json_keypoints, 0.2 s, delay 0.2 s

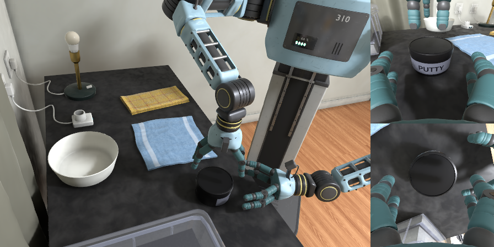R 487 -162 123, 0 -1 -100, -26 97 -1, 111, tips 19 -64 131, 19 64 131, -19 64 131, -19 -64 131. L 457 -79 58, 33 -94 -11, -94 -33 0, 112, tips 19 66 131, 19 -66 131, -19 -66 131, -19 66 131. Camera 1046 -84 665, -76 -25 -60, -38 92 9
{"right": {"points": [487.3, -161.1, 243.2, 504.0, -225.3, 123.6, 470.5, -98.4, 122.8], "thumb": [18.6, -63.6, 131.1], "index": [18.6, 63.9, 131.0], "middle": [-18.6, 63.9, 131.0], "ring": [-18.6, -63.9, 131.0]}, "left": {"points": [418.4, 33.3, 70.5, 395.2, -101.0, 58.1, 519.7, -57.9, 57.7], "thumb": [18.6, 66.1, 131.0], "index": [18.6, -66.1, 131.0], "middle": [-18.6, -66.1, 131.0], "ring": [-18.6, 66.1, 131.0]}}

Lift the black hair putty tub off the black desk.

{"right": {"points": [487.4, -160.9, 243.1, 504.0, -225.0, 123.5, 470.6, -98.4, 122.7], "thumb": [18.6, -63.7, 131.4], "index": [18.6, 64.1, 131.4], "middle": [-18.6, 64.1, 131.4], "ring": [-18.6, -64.1, 131.4]}, "left": {"points": [429.4, 4.0, 61.8, 406.2, -130.3, 49.4, 530.6, -87.2, 48.9]}}
